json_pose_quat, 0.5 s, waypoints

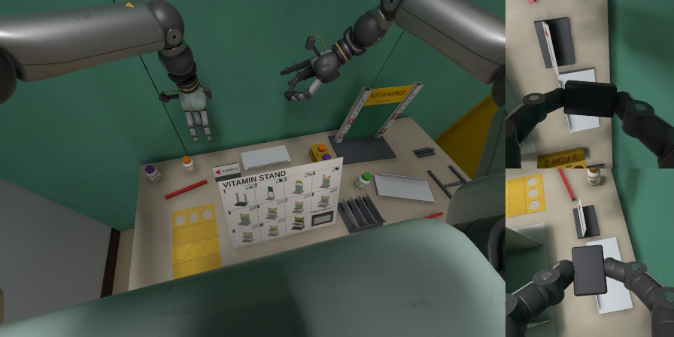R 605 -260 403, 8 69 -72, 99 -12 -1, 18, tips 0 -20 143, 23 89 140, 0 17 146, -23 81 144. L 649 34 317, 17 -8 -98, 97 -17 18, 34, tips 0 26 144, 23 -78 145, 0 -25 146, -23 -78 145. Base. Camera 125 -18 782, 52 -12 -84, -23 -97 0
{"right": {"position": [0.605, -0.260, 0.403], "rotation": [0.251, -0.695, -0.612, -0.280], "gripper": 0.018, "thumb": [0.000, -0.020, 0.143], "index": [0.023, 0.089, 0.140], "middle": [0.000, 0.017, 0.146], "ring": [-0.023, 0.081, 0.144]}, "left": {"position": [0.649, 0.034, 0.317], "rotation": [0.083, 0.765, 0.638, 0.040], "gripper": 0.034, "thumb": [0.000, 0.026, 0.144], "index": [0.023, -0.078, 0.145], "middle": [0.000, -0.025, 0.146], "ring": [-0.023, -0.078, 0.145]}, "base": [0.000, 0.000, 0.000]}

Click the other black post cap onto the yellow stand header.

{"right": {"gripper": 0.003, "thumb": [0.000, 0.015, 0.124], "index": [0.023, 0.090, 0.140], "middle": [0.000, -0.033, 0.106]}, "left": {"position": [0.648, 0.012, 0.337], "rotation": [0.067, 0.870, 0.484, 0.065], "gripper": 0.019, "thumb": [0.000, 0.008, 0.139], "middle": [0.000, 0.006, 0.133]}}
